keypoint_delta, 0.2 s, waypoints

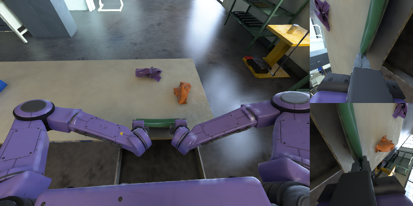R 124 570 273, 10 74 66, -2 -66 75, 11. L -85 569 267, -13 74 66, 2 67 -75, 5. Base. Head -3 54. Camera 1476, 0 81 58, 100 0 0

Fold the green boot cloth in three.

R499467533500522461500537460 L499467533502527453502531467 B500500500
